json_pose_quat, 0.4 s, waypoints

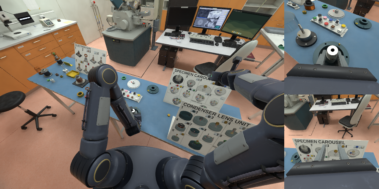R 564 -381 330, 81 -14 -57, -17 -99 0, 40. L 412 116 50, 76 17 -62, 21 -98 0, 36. Base. Camera 49 7 726, 63 7 -77, 11 -99 0
{"right": {"position": [0.564, -0.381, 0.330], "rotation": [0.038, 0.883, -0.077, 0.461], "gripper": 0.040}, "left": {"position": [0.412, 0.116, 0.050], "rotation": [0.047, -0.896, -0.096, -0.431], "gripper": 0.036}, "base": [0.000, 0.000, 0.000]}

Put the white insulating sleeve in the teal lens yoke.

{"right": {"position": [0.564, -0.381, 0.331]}, "left": {"position": [0.412, 0.116, 0.051], "rotation": [0.047, -0.897, -0.095, -0.429], "gripper": 0.047}, "base": [0.000, 0.000, -0.001]}
